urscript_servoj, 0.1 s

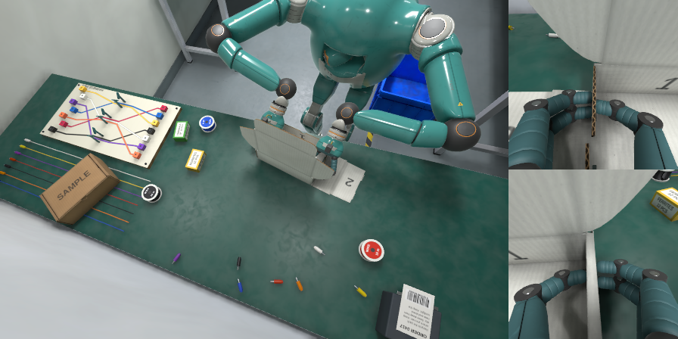R joints 110 59 -89 123 -147 82 12, 584 -113 27, 76 -3 -65, -3 -100 2, 10, tips 0 -16 129, 12 11 131, -12 11 130. L joints 95 59 -74 125 -158 84 2, 587 113 26, 81 -2 -58, -2 -100 -1, 0, tips 0 8 128, 12 -8 130, -12 -7 132. Torso joints 355. Base. Camera 913 165 824, -28 -30 -91, -52 85 -12
servoj([1.9232, 1.0250, -1.5483, 2.1479, -2.5675, 1.4301, 0.2036]) # right
rq_move(234) # right
set_thumb([0.000, -0.016, 0.129]) # right
set_index([0.012, 0.011, 0.131]) # right
set_middle([-0.012, 0.011, 0.130]) # right
servoj([1.6542, 1.0240, -1.2902, 2.1783, -2.7562, 1.4726, 0.0325]) # left
rq_move(255) # left
set_thumb([0.000, 0.008, 0.128]) # left
set_index([0.012, -0.008, 0.130]) # left
set_middle([-0.012, -0.007, 0.132]) # left
set_torso([0.355])
set_base([0.000, 0.000, 0.0000])

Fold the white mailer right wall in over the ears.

servoj([1.8850, 0.9839, -1.5935, 2.1413, -2.6878, 1.4828, 0.2587]) # right
rq_move(235) # right
servoj([1.6364, 1.0146, -1.3117, 2.1727, -2.8134, 1.4677, 0.0454]) # left
set_thumb([0.000, -0.007, 0.118]) # left
set_index([0.012, 0.006, 0.122]) # left
set_middle([-0.012, 0.009, 0.121]) # left
set_torso([0.354])
set_base([0.000, 0.000, 0.0002])
